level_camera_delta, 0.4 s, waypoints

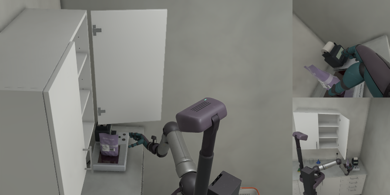R -70 1440 1729, -99 17 2, 1 -8 100, 96, tips 15 -12 123, 21 106 124, 4 106 125, -13 107 122, -28 104 103. Camera 2428, 1 54 84, 100 -3 0

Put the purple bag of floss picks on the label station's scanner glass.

done
